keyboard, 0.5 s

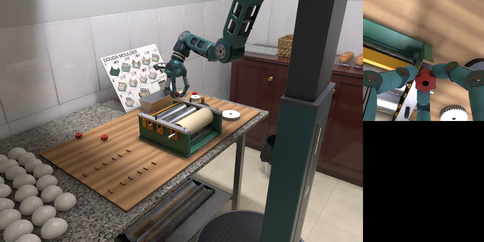R -31 495 1282, -1 100 1, 72 0 69, 24, tips 0 -18 152, 19 11 151, -18 10 151. Base. Camera 644, -1 44 90, 100 1 0

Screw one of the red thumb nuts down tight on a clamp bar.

> d1 r2 w2 e47 x15
